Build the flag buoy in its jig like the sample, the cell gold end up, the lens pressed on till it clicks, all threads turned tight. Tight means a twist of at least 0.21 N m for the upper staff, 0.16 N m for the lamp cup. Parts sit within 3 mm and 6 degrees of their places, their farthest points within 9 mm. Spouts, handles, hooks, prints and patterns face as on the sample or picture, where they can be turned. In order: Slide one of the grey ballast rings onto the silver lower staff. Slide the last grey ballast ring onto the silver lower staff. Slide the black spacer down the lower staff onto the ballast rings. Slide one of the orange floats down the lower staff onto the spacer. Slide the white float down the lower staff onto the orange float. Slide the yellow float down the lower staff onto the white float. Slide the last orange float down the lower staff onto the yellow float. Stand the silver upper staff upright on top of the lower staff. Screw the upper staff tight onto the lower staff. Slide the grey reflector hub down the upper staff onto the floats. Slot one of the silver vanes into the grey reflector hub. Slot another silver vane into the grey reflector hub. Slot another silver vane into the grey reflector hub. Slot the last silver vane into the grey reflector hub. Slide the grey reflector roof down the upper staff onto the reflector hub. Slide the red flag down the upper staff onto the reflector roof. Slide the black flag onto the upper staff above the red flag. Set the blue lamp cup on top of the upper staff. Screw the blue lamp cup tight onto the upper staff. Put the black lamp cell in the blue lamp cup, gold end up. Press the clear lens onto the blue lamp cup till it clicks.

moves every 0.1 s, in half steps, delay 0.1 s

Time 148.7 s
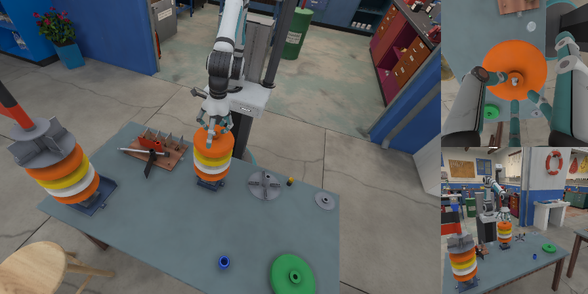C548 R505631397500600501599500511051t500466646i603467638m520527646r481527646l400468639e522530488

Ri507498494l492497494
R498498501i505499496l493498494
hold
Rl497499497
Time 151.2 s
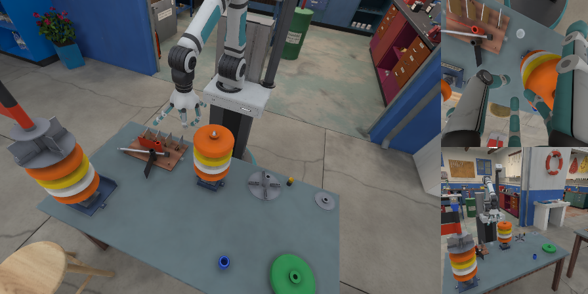C548 R475635407501600500557500418036t500474646i611464631m515521647r485521646l387463629e519530488

R464522517499538503500
R463522515501538502500
R463522515500538500500
R462522518500538500500
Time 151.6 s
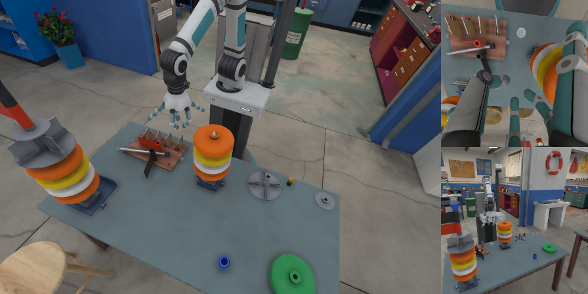C548 R466641410500600500528500404036t500474646i611464631m515521647r485521646l388464630e515530484

R464522517500538500500
R464522517500538500500
R463522515500538500500
R466522516501538502500
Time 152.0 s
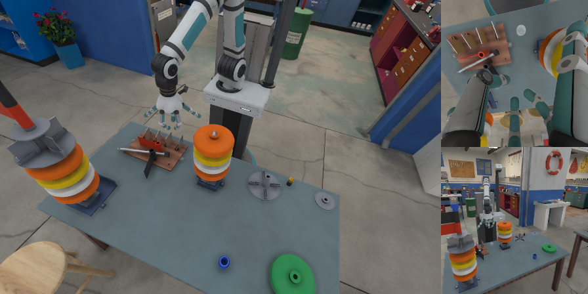C548 R459645413501600500503500400036t500474646i611464631m515521647r485521646l388464630e513531482

R466524516501538502500
R465524515498538501500
R465524515500538500500
R467522514500538500500
